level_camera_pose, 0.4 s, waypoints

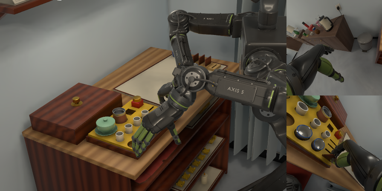R 61 874 1463, 12 97 22, -84 -2 54, 1, tips 14 39 124, 24 54 125, 5 54 125, -10 43 56, -22 42 51. L 2 653 892, 0 100 0, 98 0 21, 96, tips 15 12 123, 21 -106 124, 4 -106 125, -13 -107 122, -28 -104 102. Base. Camera 1750, -3 49 87, 100 6 0
R515718616512597522416498554001t500500500i500500500m500500500r500500500l500500500 L500663473500600500598500521096t500500500i500500500m500500500r500500500l500500500 B500500500

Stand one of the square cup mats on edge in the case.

R515718616512597523416498554000t505519493i498491496m500490495
